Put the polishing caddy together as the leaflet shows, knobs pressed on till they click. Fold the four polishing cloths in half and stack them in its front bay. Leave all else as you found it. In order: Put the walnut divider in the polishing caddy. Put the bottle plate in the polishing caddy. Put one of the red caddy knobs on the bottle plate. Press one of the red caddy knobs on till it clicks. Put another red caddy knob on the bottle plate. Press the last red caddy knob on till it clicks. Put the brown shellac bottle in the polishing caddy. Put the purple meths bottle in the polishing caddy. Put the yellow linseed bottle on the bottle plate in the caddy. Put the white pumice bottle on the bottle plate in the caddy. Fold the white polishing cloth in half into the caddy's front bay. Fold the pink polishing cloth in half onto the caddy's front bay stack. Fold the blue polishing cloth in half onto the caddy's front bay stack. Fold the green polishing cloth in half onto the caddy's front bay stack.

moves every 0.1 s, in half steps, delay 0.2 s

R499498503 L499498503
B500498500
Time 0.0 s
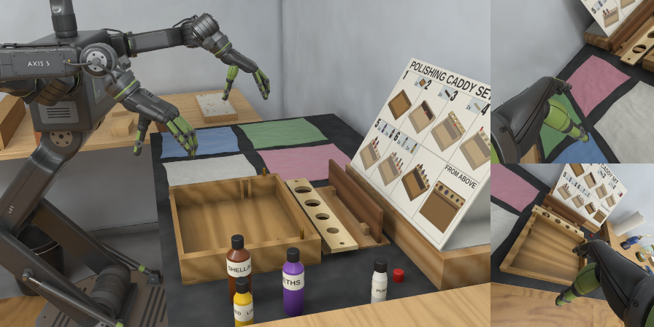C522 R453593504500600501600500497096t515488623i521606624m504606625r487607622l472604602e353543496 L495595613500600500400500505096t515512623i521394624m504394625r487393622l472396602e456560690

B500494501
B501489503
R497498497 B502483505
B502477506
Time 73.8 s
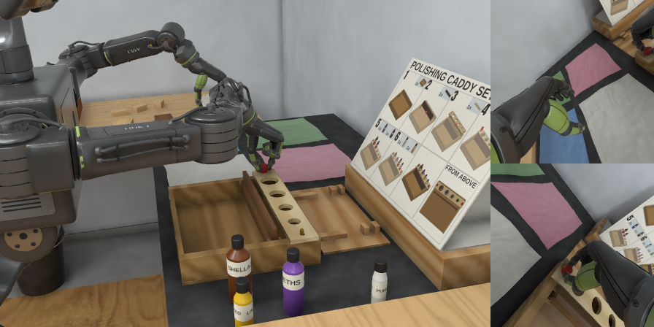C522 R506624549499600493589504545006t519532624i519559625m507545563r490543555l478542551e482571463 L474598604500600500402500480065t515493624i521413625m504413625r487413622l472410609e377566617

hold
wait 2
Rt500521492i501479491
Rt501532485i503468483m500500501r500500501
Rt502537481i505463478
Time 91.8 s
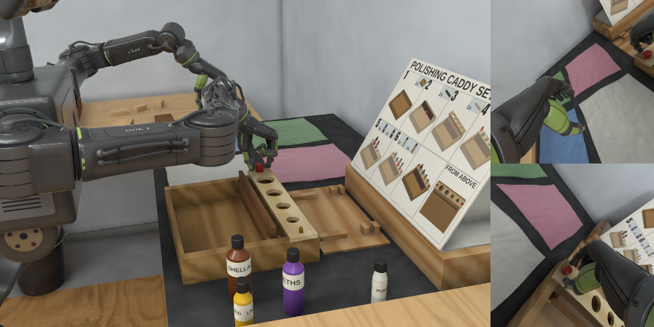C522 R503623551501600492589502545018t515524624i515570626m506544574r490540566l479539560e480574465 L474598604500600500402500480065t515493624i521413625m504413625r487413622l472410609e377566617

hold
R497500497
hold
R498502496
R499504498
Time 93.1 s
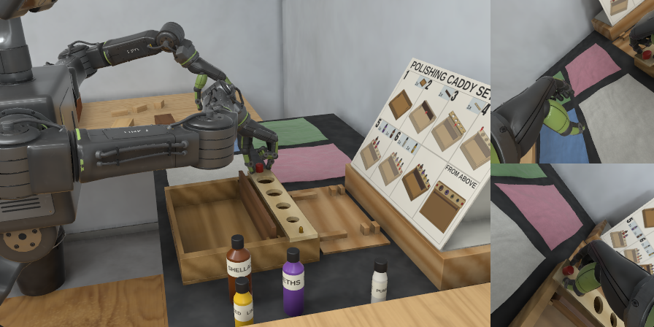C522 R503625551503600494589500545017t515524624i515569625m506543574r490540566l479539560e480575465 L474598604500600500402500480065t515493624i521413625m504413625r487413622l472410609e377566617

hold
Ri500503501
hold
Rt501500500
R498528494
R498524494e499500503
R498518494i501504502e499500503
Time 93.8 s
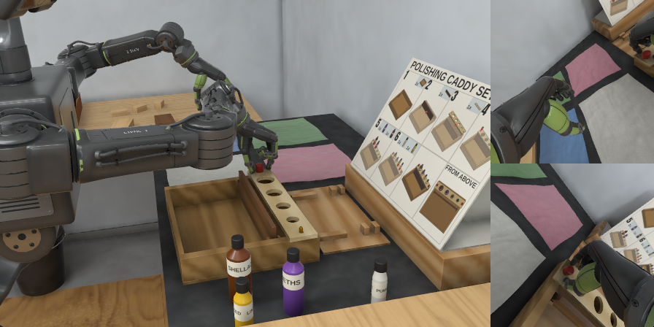C522 R503625551503600493589500545017t514524624i515569625m506543574r490540566l479539560e480575465 L473598604500600500402500480065t515493624i521413625m504413625r487413622l472410609e377566617

R498512494
R496508495
R496504495
R496500495i500504501
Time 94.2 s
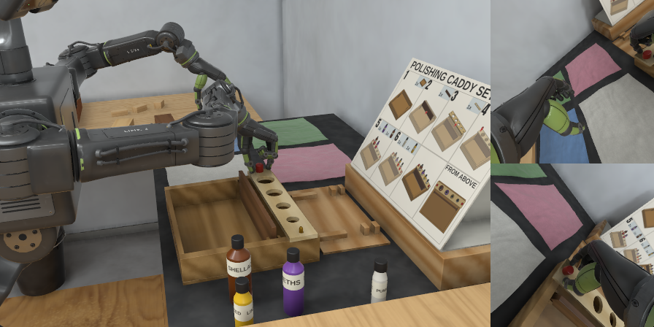C522 R503624551503600493589501545018t515524624i515569626m506543574r490540566l479539560e480574465 L474598604500600500402500480065t515493624i521413625m504413625r487413622l472410609e377567617

R495498498
R495496498
Ri500502500
Ri500500499
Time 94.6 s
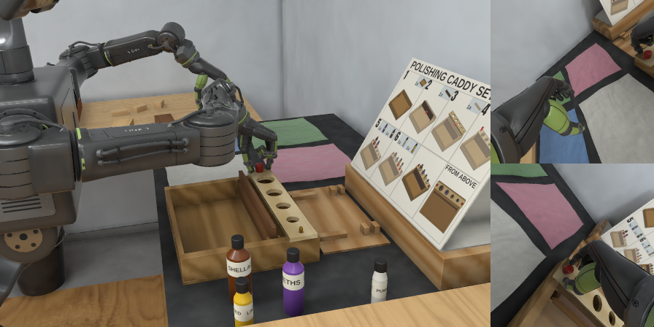C522 R502624551501600492589502545019t515524624i515572627m506543574r490540566l479539560e480574465 L474598604500600499402500480065t515493624i521413625m504413625r487413622l472410609e377567617

hold
R498496496i500498499
hold
Ri500498500
Rt500504500i500495500
R500496500
R501496502t500504500i500495500
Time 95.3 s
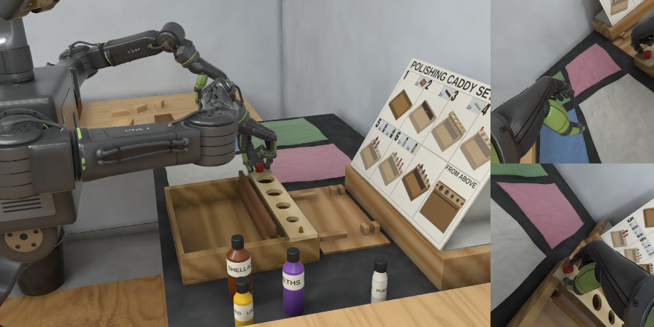C522 R502624550501600492589503545017t515524624i516569626m506543574r490540566l479539560e480573465 L474598604500600500402500480065t515493624i521413625m504413625r487413622l472410609e377567617

Rt500504500i500495500
Ri500495500
Rt500504500i500494500
Rt499504500i499499500
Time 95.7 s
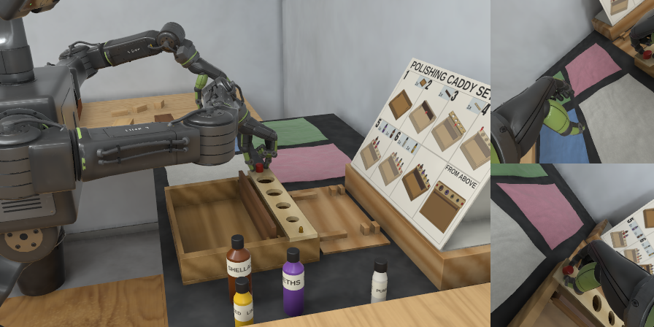C522 R502624551501600492589503545009t516530624i516563626m506543574r490540566l479539560e480573465 L474598604500600499402500480065t515493624i521413625m504413625r487413622l472410609e377567617

hold
R498498496t500502499i501494498r500500499
Rt501506498i502489497m500500498r500500497l500500498
Rt501509497i502486496m500500497l501500497
Ri502488497m500500497r500500497
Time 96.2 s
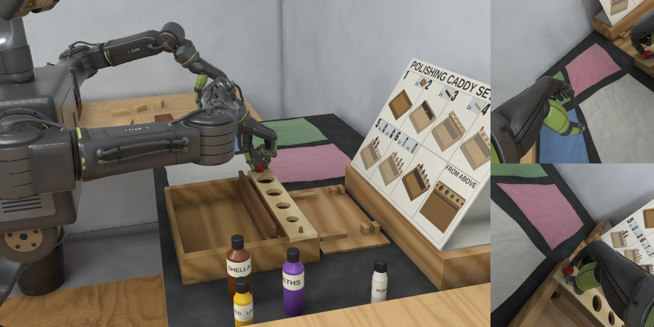C522 R503624551501600492589503545006t515532624i516562626m506544574r490540565l479539559e480573465 L474598604500600499402500480065t515493624i521413625m504413625r487413622l472410609e377567617

Rm500500497r500500497l501501497
Rm500500497r500500497
Rm500500497r500500497l500500498
Rm500500497r500500497l500500498
hold
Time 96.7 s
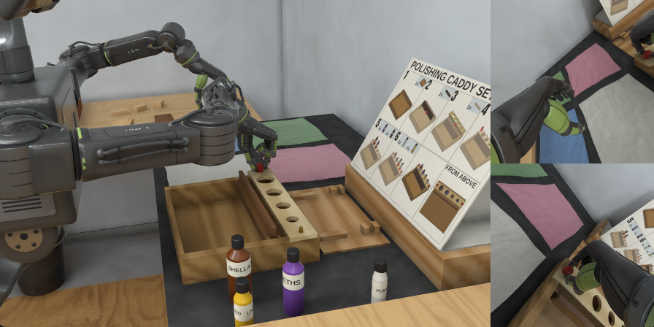C522 R503624551501600492589503545006t515532624i516561626m506544569r490540561l479540555e480573465 L474598604500600500402500480065t515493624i521413625m504413625r487413622l472410609e377567617

Rm500500497r500501497l500501498
R497496497
Rm500500497l500501498
hold
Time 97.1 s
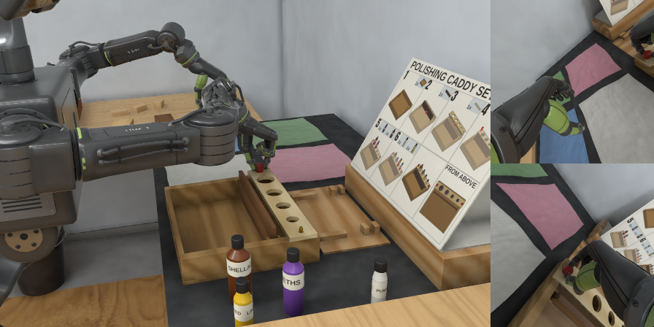C522 R503624551501600492589503545006t515532624i516561626m507544565r490541557l479541552e480573465 L474598604500600499402500480065t515493624i521413625m504413625r487413622l472410609e377567617

Rm500501498r499501499l500501499
R498494496
hold
R498498496t501508498r500502499
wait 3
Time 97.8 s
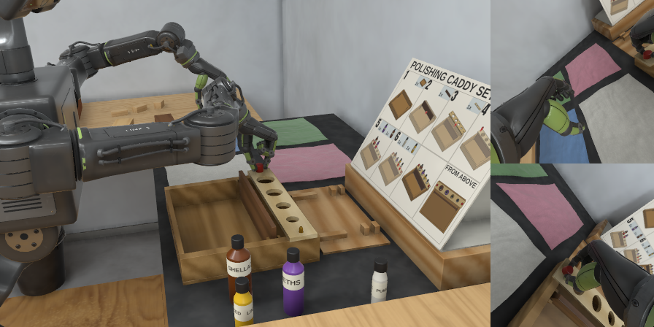C522 R503624551501600492589503545006t516532624i516562626m507545563r490543555l478542551e480573465 L474598604500600499402500480065t515493624i521413625m504413625r487413622l472410609e377567617

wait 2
R497496497
Rt500504499i500495498
Rt500499500i500501500
Rt500497500i500502500
Rt500495500i500504500
Rt500492500i500509499m500499503r500498502l500499502
R499498498t500494500m500500504r500499504l500499503
Ri499504499m500500506r500498507l501498506
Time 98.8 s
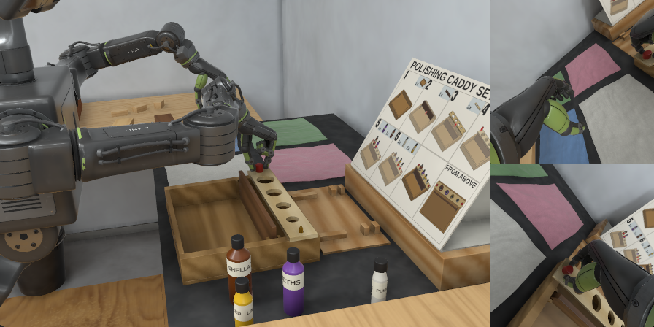C522 R502623551501600492589503545014t516527624i516567626m507545563r490543556l478542551e480573465 L474598604500600500402500480065t515493624i521413625m504413625r487413622l472410609e377567617

Ri499500500m500500506l501499504
Rm500500506r500500502l500500503
Rt499500500m500500502r500500502l500500502
R499494498i500499500m500500502r500500502
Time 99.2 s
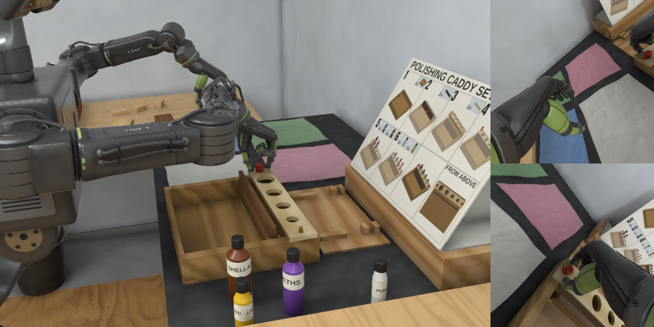C522 R502624551501600492589503545019t516523624i515571625m507544571r490541562l478540557e480573465 L474598604500600499402500480065t515493624i521413625m504413625r487413622l472410609e377567617

R499488498
R498480496r500500502l501500501
R497474497m500500502
R498466496
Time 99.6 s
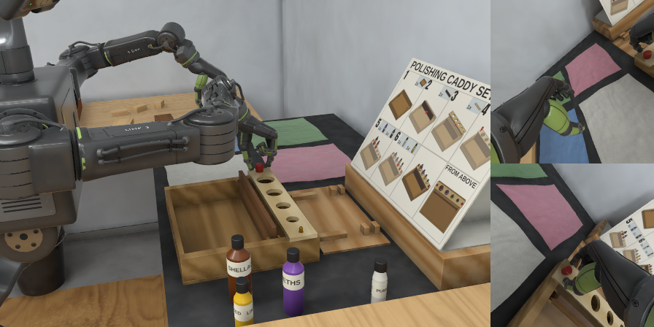C522 R503622551501600492589503545019t515523624i515571625m507544573r490541565l478540558e480572465 L474598604500600499402500480065t515493624i521413625m504413625r487413622l472410609e377567617

R500458496r500499501l500499501
R506458484500502500500
R513462468497502499500
R519472453497504499500
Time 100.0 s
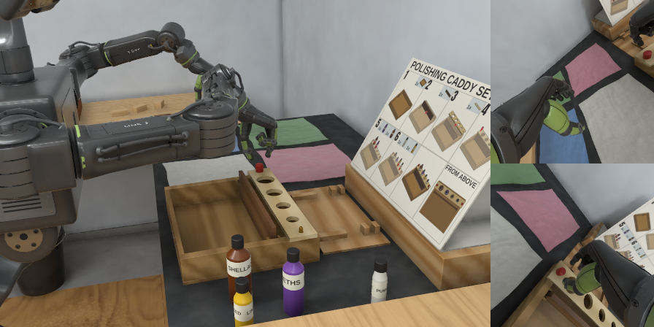C522 R503614550501600492590502544019t515523624i515571625m507544574r490540566l479539560e481569464 L474598604500600499402500480065t515493624i521413625m504413625r487413622l472410609e377567617

R526484443497504499500
R528494438497504499500e517494454
R528496438497506499500e514492452
R528496438497506497500
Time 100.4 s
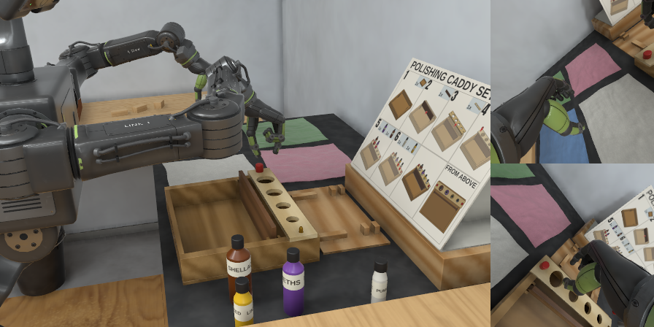C522 R509610539502599490591503542019t515523624i515571625m507544574r490540566l478539560e484567455 L474598604500600499402500480065t515493624i521413625m504413625r487413622l472410609e377566617

R528498438495504498500
R528494438495504498500
R530494437496506500500
R528494438497506499500
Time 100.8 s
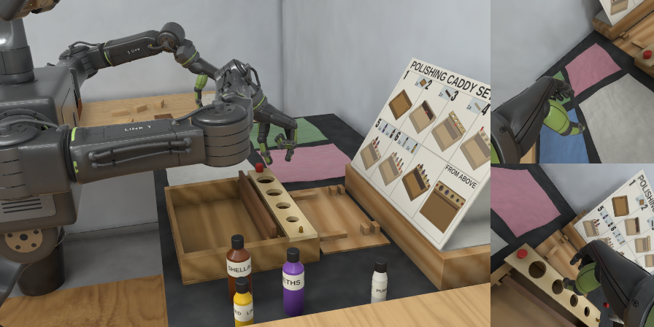C522 R515610526503599487592502538019t515523624i515571625m507544574r490540566l478539560e487566445 L474598604500600499402500480065t515493624i521413625m504413625r487413622l472410609e377567617

R527496436497506497500
R527496436497504497500e503490457
R528496438495504498500
R528494438496506500500
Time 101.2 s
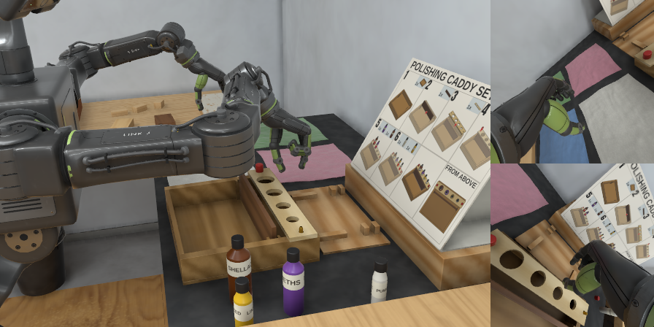C522 R522610512504599484594502534019t515523624i515571625m507544574r490540566l478539560e488566434 L474598604500600499402500480065t515493624i521413625m504413625r487413622l472410609e377567617

R528496438497506499500
R528496438497504497500
R528496438497504497500
R528496438497506499500
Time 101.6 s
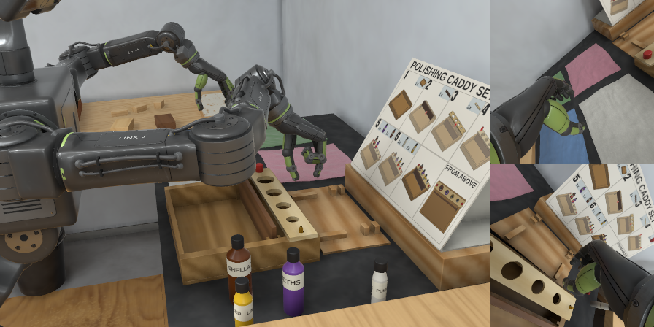C522 R528609499504598481595502531019t515523624i515571625m507544574r490540566l478539560e488565424 L474598604500600499402500480065t515493624i521413625m504413625r487413622l472410609e377567617

R528496438496506500500
R528496438495504498500e494490466
R528496438497504497500
R528496438497506497500
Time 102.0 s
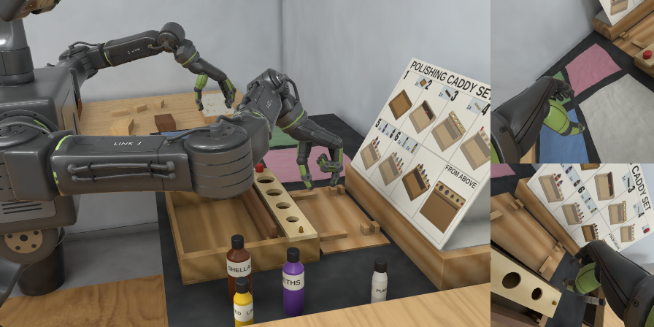C522 R535608486505597478596502527019t515523624i515571625m507544574r490540566l478539560e487565416 L474598604500600499402500480065t515493624i521413625m504413625r487413622l472410609e377567617

R528496438497506499500
R530496437497504499500
R530498437497504497500
R527504436497504497500
